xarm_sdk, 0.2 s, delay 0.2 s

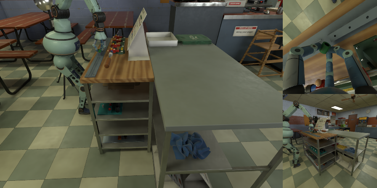R 369 -327 885, -8 -1 -100, 87 48 -8, 14, tips 0 -34 146, 7 2 146, -4 0 146. Base. Camera 662 -1657 1332, 3 83 -56, 100 -3 0
arm.set_servo_cartesian([368.8, -327.4, 884.7, -175.7, -2.0, 118.9])
arm.set_gripper_position(84)
arm.move_thumb(0.0, -34.2, 145.8)
arm.move_index(6.8, 1.8, 146.0)
arm.move_middle(-3.9, 0.4, 146.4)
base.move(0.0, 0.0, 0.0)

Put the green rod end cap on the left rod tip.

arm.set_servo_cartesian([374.5, -224.3, 894.1, -178.1, -2.1, 142.7])
arm.move_thumb(0.0, -24.5, 143.1)
arm.move_index(-7.2, -4.0, 137.1)
arm.move_middle(10.5, -5.7, 136.7)
